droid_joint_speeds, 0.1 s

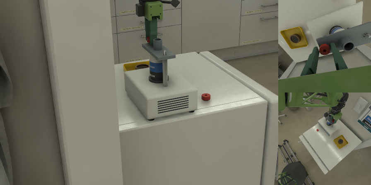R joints 9 45 79 0 56 8, 976 -152 193, 0 0 -100, 29 96 0, 37. Torso joints 664. Base. Camera 1713 962 627, -47 -78 -42, -84 54 -4

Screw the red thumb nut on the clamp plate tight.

[0.00, -0.01, 0.01, 0.01, -0.01, -1.44, 0.65, 0.000, 0.000, 0.000, 0.00]
